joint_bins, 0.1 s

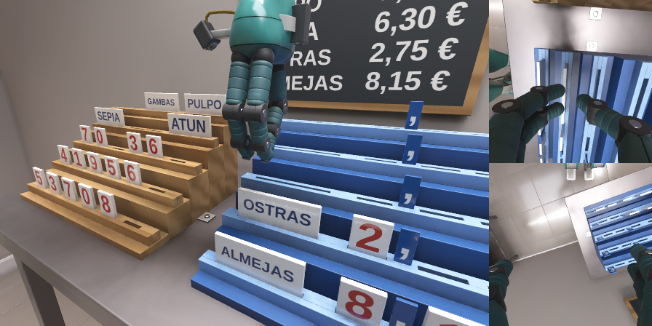R joints 123 53 -66 80 118 -115 -27, 421 -121 418, 0 0 -100, 0 100 0, 126, tips 0 -75 146, 12 74 147, -12 74 147. L joints 120 79 -108 122 -70 72 75, 374 237 156, -2 0 -100, 96 29 -2, 12, tips 0 15 146, 12 -14 147, -12 -14 147. Torso joints 483. Base. Head 45 19. Camera 174 66 221, 67 67 -32, 71 -71 0

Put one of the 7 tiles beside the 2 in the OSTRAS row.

128 128 128 128 128 128 128 255 128 128 128 128 128 128 128 128 128 127 143 127 131 123 132 118 25 128 128 128 128 128 128 128 128 128 128 128 128 128 128 128
